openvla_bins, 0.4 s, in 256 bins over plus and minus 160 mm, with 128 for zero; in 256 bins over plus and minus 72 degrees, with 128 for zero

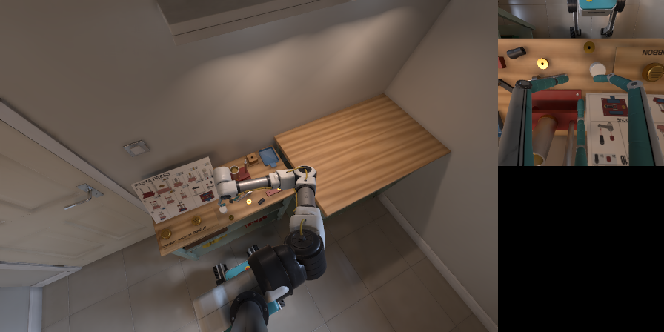R -119 190 1158, 1 49 87, -100 -7 4, 59, tips 0 -35 200, 31 18 200, -31 18 199. Camera 1213, 0 -49 -87

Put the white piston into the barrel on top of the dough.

110 155 142 128 128 128 85 128 128 128 128 128 128 128 128 128
